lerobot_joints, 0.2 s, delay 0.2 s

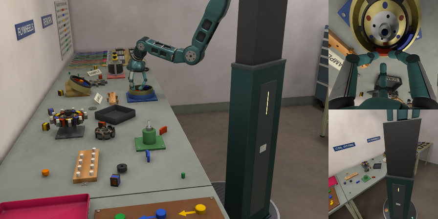R joints -28 18 88 -12 -71 -148, 492 216 855, -5 13 -99, -100 1 6, 28, tips 0 -20 151, 20 11 152, -21 12 152. Torso joints 727. Base. Camera -879 1125 1321, 73 -59 -34, -63 -77 -2
{"j1.pos": -27.9, "j2.pos": 18.3, "j3.pos": 87.5, "j4.pos": -12.3, "j5.pos": -70.6, "j6.pos": -148.4, "grip.pos": 19, "thumb_x.pos": 0.0, "thumb_y.pos": -20.2, "thumb_z.pos": 150.7, "index_x.pos": 19.7, "index_y.pos": 11.4, "index_z.pos": 152.2, "middle_x.pos": -20.5, "middle_y.pos": 11.9, "middle_z.pos": 152.4, "t1.pos": 726.9, "forward.pos": 0.0, "left.pos": 0.0, "turn_left.pos": 0.0}

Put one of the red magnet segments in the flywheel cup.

{"j1.pos": -28.0, "j2.pos": 18.4, "j3.pos": 86.2, "j4.pos": -12.2, "j5.pos": -70.2, "j6.pos": -148.2, "grip.pos": 23, "thumb_x.pos": 0.0, "thumb_y.pos": -28.6, "thumb_z.pos": 154.7, "index_x.pos": 20.9, "index_y.pos": 12.5, "index_z.pos": 153.1, "middle_x.pos": -21.2, "middle_y.pos": 12.2, "middle_z.pos": 152.5, "t1.pos": 726.3, "forward.pos": -0.2, "left.pos": 0.0, "turn_left.pos": 0.0}
